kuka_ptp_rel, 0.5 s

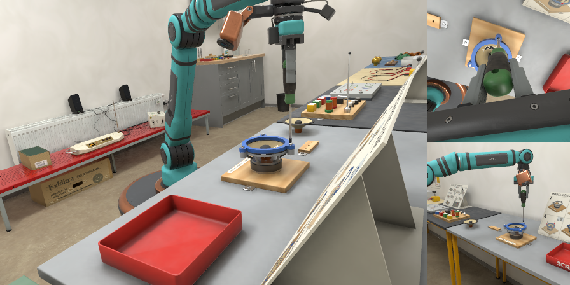R joints 6 20 66 0 93 122, 849 -77 259, 1 0 -100, 79 -61 0, 31. Camera 1368 -647 346, -80 53 -30, 57 82 -8

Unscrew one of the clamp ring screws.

PTP_REL {A1 0.03, A2 0.22, A3 -0.27, A4 0.03, A5 -0.15, A6 -58.27}
GRIP(21.6)
